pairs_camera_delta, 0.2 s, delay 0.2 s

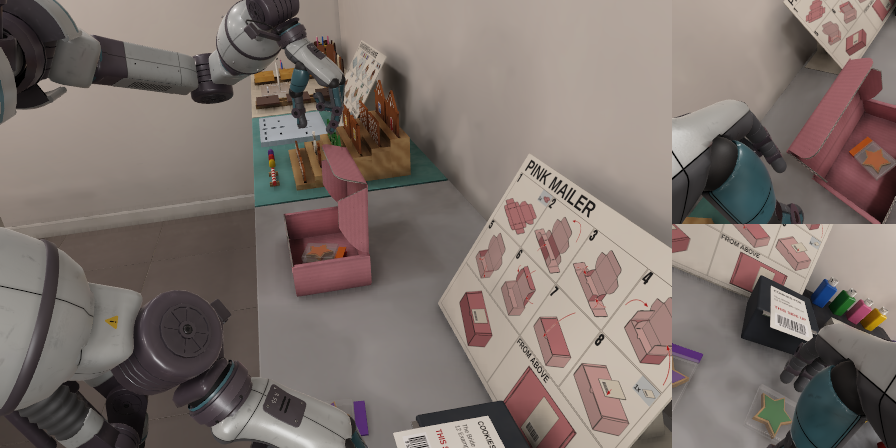R -19 298 588, 11 89 45, 97 0 -23, 81, tips 22 6 153, 30 107 155, 6 107 155. L -41 -217 1140, -7 87 50, -94 -22 25, 26, tips 22 -26 153, 22 -90 155, 8 -54 93. Base. Camera 571, -9 -89 -45

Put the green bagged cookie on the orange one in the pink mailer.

R: position x=+7 y=+21 z=+10 rotation rx=-0.1 ry=+0.1 rz=+0.0 grip=-6 thumb thumb_x=+0 thumb_y=+5 thumb_z=+0 index index_x=+0 index_y=-2 index_z=+0 middle middle_x=+0 middle_y=-2 middle_z=+0 | L: position x=+0 y=+0 z=+0 grip=-1 thumb thumb_x=+0 thumb_y=+0 thumb_z=+0 index index_x=+0 index_y=+0 index_z=+0 middle middle_x=+0 middle_y=-1 middle_z=+0
